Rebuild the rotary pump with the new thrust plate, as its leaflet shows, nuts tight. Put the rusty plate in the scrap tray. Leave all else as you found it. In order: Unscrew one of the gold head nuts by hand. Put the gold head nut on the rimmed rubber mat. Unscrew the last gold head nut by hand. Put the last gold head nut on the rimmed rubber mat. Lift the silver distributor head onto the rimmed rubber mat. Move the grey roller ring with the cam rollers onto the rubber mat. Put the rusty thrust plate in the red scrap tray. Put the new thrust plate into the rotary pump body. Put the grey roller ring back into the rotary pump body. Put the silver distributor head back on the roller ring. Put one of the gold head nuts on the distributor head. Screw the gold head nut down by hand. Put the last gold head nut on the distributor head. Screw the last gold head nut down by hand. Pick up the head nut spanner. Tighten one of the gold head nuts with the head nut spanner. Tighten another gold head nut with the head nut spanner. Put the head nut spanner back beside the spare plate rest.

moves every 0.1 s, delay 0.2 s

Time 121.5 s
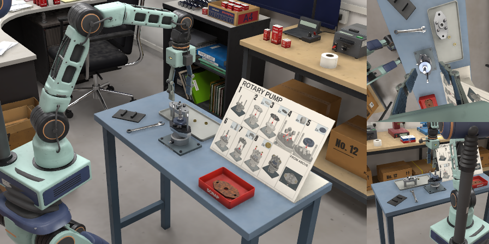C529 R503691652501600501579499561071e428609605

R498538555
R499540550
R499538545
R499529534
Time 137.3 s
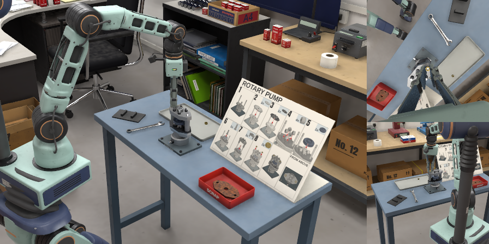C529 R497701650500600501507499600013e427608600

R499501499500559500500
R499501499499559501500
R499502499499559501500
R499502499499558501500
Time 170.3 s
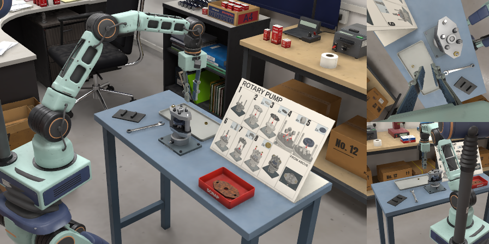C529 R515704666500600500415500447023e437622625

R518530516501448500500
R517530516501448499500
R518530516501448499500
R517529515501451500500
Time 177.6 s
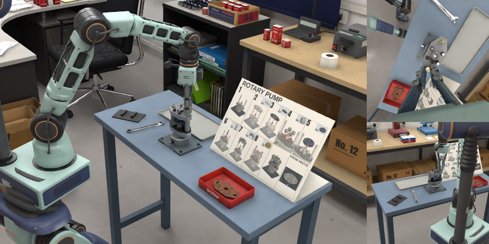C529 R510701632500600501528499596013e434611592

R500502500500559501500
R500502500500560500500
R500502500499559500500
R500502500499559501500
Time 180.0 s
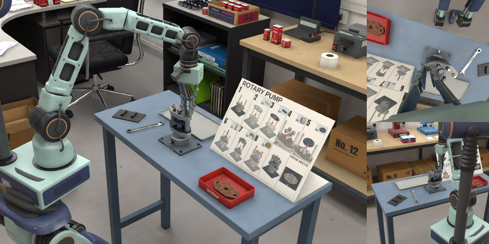C529 R510702632501600501406500535013e428610609

R500500500500474500500
R500499500500453499500
R500500500500444499500
R500500500500442500500
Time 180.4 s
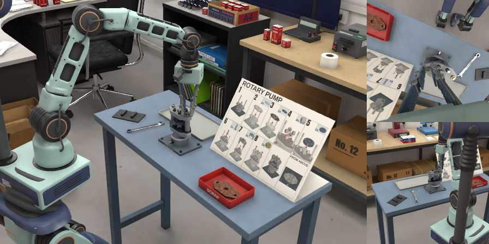C529 R510702632500600501402500518020e428610608

R500500500500442500500
R500500500500443500500
R499500500500442500500
R500500500500442500500
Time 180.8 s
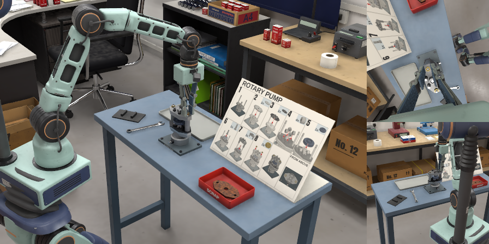C529 R510702632500600500423500437020e429610605

R500500500500443500500
R500500500500442500500
R500500500501443500500
R500500500501443500500
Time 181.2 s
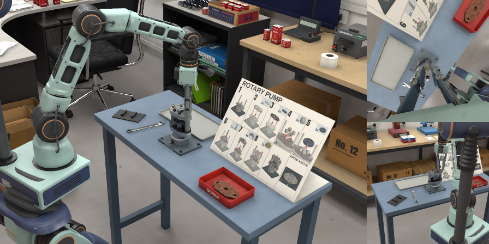C529 R510702632500600500500500400020e430610602

R500501500500442500500
R500501500500442500500
R500500500500443499500e504500490
R500500500500443499500
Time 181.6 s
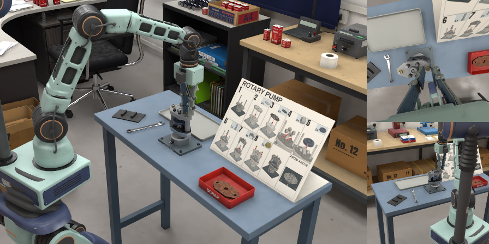C529 R510702632500600501577500436020e431610599

R500500500500443500500
R500500500500442500500
R500500500500442500500
R499500500501442500500
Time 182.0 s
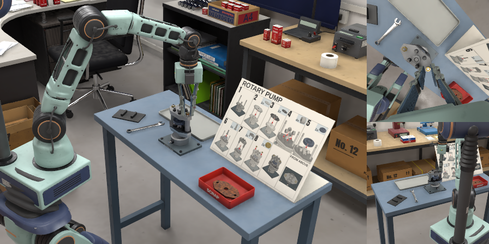C529 R510702632500600501598500518020e433610596

R500500500501442500500
R500500500500442499500
R500500500500443499500
R500500500500447500487
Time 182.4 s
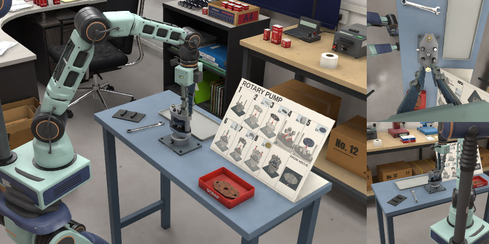C529 R510702632500600501548499588020e434610592

R500500499500468500500
R500500500500494500500
R500500500500524500500
R500500500500547500500
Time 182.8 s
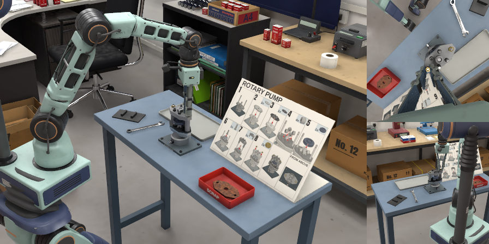C529 R510702632500600500479500598013e436611590

R500500500500556500500
R500500500500558501500
R500500500500557501500
R500500500500558500500
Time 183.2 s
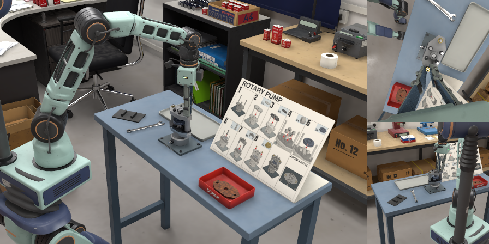C529 R510702632500600501536499593013e434610592

R500500500499558500500
R500500500499558501500
R500500500500557501500
R500500499500558500500
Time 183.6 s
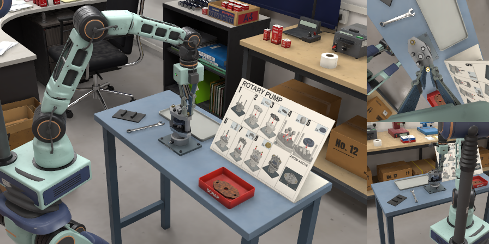C529 R510702632501600501595499531013e433610596

R500500500500558500500
R500500500500557501500
R500500500500557501500
R499500500499558500500
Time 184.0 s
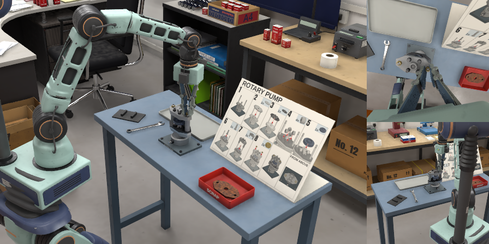C529 R510702632501600501584500446013e431610599

R499500500499558500500e498500504
R499500500500557501500
R500500500500558501500
R500500500500557500500
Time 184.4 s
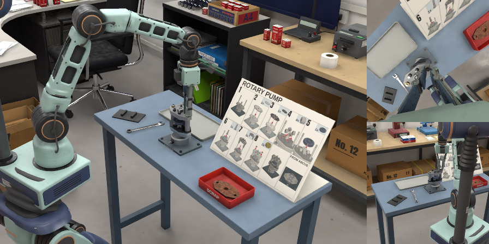C529 R510702632501600500513500401013e430610602

R500500500500557500500
R500500500500558500500
R500500500500558500500
R500500500500558500500
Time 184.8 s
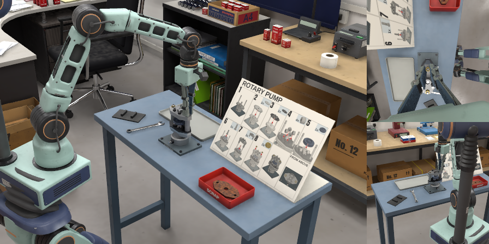C529 R510702632500600501432501427013e430610605

R500500500499558500500
R500500500499554500500
R500500500500533500500
R500500500500512500500
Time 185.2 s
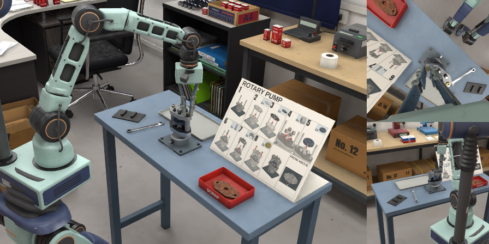C529 R510702632500600501400500506013e428610608

hold
hold
R500500500500499500510
R500500500500494500507
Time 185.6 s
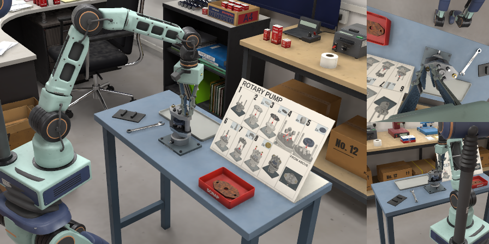C529 R510702632500600500406500535013e428611609

R500500500500474500500
R500500500500453500500
R500500500500444500500
R500500500501442500500
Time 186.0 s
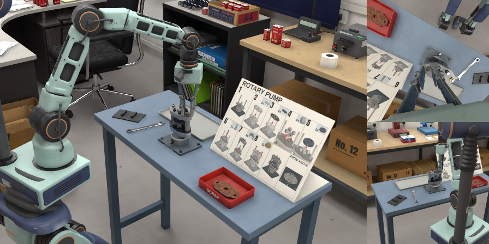C529 R510702632500600500400500508020e428610609

R500500500501443500500
R500500500500442500500
R500500500500443500500
R500500500500443500500
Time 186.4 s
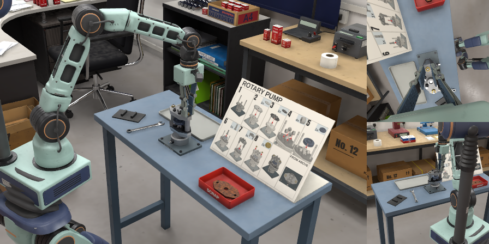C529 R510702632500600501430501428020e429610605

R500500500500443500500
R500500500500443500500
R500500500501443500500
R500500500501442500500
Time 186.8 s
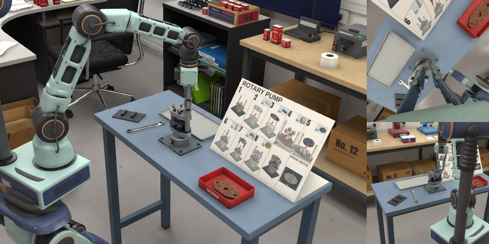C529 R510702632500600500500500400020e430610603

R500500500500442499500
R500500500500442499500
R500500500500442500500e504501490
R500500500500442500500
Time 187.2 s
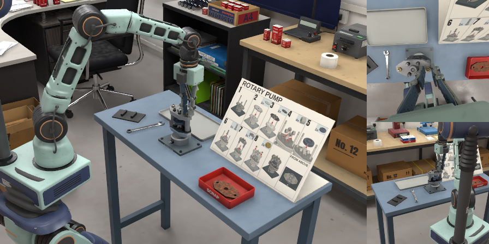C529 R510702632501600501583500445020e431610599

R500500499500442500500
R499500500500443500500
R500501500500442500500
R500500500501442500500
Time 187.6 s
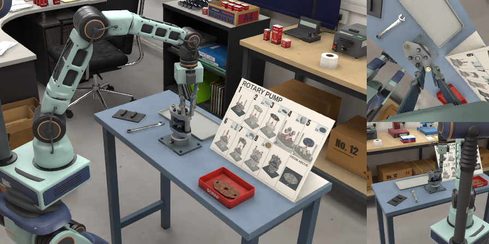C529 R510702632500600501596500529020e433610596

R500500500501443499500
R500500500500443499500
R500500500500442499500
R500500500500446500487
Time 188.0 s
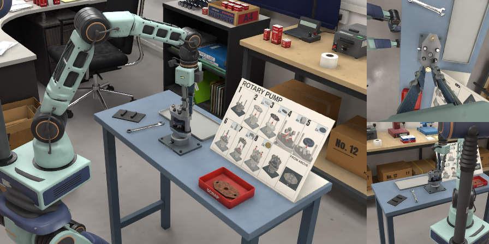C529 R510702632500600501539499592020e434610593

R500500500500468500500
R500500500500495500500
R500500500500524500500
R500500500500547500500
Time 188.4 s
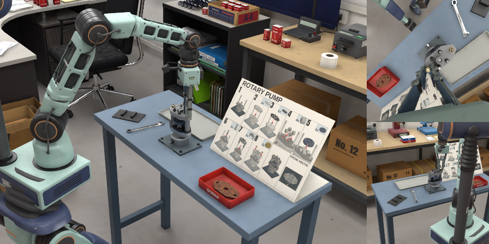C529 R510702632500600501479499598013e436611590

R500500500500557501500
R500500500500558501500
R500500500500557500500
R500500500499558500500
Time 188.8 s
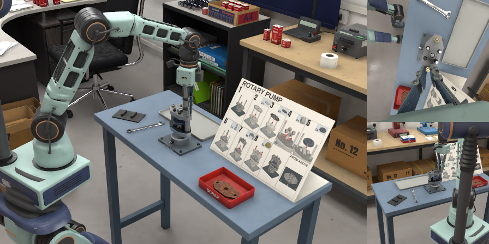C529 R510702632500600501546499589013e434611592

R500500500499558501500
R500500500500558501500
R500500500500558500500
R500500500500558500500
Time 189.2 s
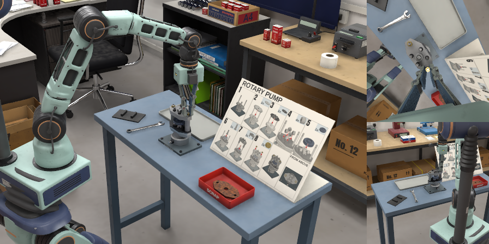C529 R510702632500600501598500521013e433610596

R500500500500557501500
R500500500500558501500
R499500500500558501500e499500504
R499500500499558500500
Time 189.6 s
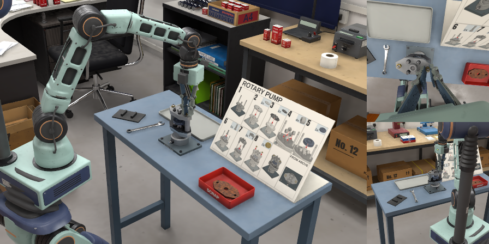C529 R510702632500600501579500438013e431610599

R499500500500558501500
R499500500500557501500
R499500500500558501500
R499500500500558500500
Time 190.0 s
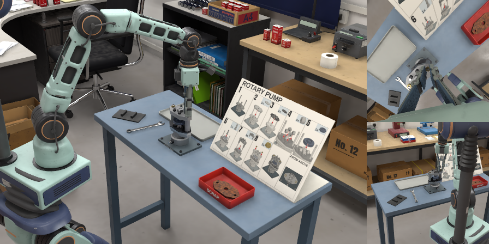C529 R510702632500600501502501400013e431610601

R499500500499558500500
R500500500500557501500
R500500500500558501500
R500500500500558500500
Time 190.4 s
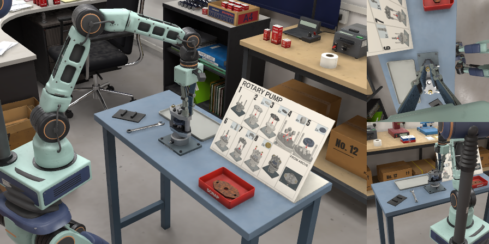C529 R510702632500600500424500435013e429610605

R500500500499558500500
R500500500499554500500
R500500500500533500500
R500500500500511500500
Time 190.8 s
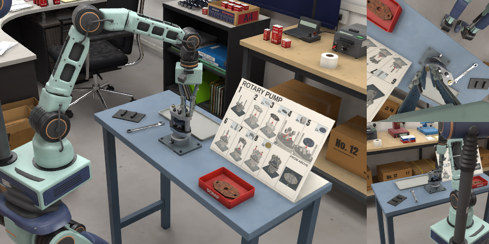C529 R510702632500600501401500517013e428611608

hold
hold
R500500500500499500510
R500500500500494500507
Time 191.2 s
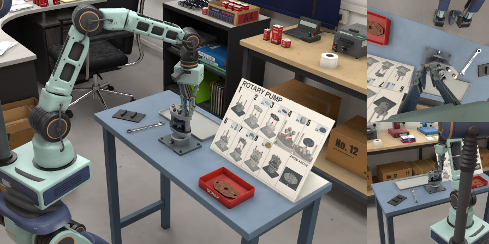C529 R510702632500600501406500535013e428611610

R500500500500474500500
R500500500500453500500
R500500500500444500500
R500500500501443500500
